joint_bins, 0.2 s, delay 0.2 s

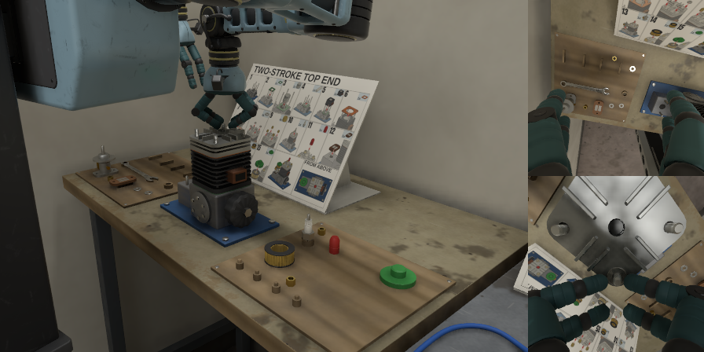R joints 79 2 -91 81 -102 86 137, 426 80 166, 1 1 -100, -54 84 0, 14, tips 19 -15 109, 19 15 109, -19 15 109, -19 -14 109. L joints 100 58 -102 97 -85 86 -52, 497 293 244, 0 0 -100, 0 -100 0, 112, tips 19 67 131, 19 -67 132, -19 -67 132, -19 68 132. Torso joints 842. Base. Camera -278 -561 412, 74 57 -34, 61 -79 0

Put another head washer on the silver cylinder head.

131 128 131 130 131 132 129 33 128 128 128 128 128 128 128 128 128 128 128 128 126 134 126 139 125 125 142 206 128 124 128 128 131 128 128 131 128 128 125 128 128 128 128 128
